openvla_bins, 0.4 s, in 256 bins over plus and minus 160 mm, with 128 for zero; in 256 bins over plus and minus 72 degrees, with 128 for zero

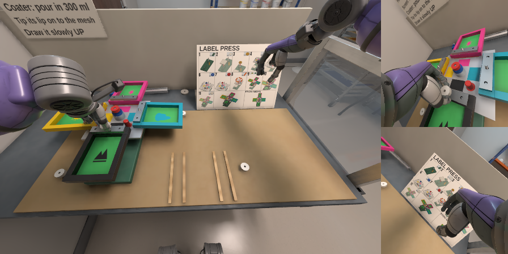R 281 -194 474, 0 65 76, -30 -73 62, 39, tips 15 20 124, 24 73 125, 6 74 125, -10 40 66. L -278 -6 413, 0 65 76, 73 53 -44, 21, tips 14 -28 124, 24 -64 126, 6 -64 125, -10 -43 56. Base. Head -3 50. Camera 465, 0 -65 -76

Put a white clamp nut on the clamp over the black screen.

128 128 128 128 128 128 105 128 128 128 128 128 128 128 128 128 128 128 128 128 128 127 128 182 192 53 126 139 131 129 122 130 128 124 130 128 128 128 128 128 128 128 128
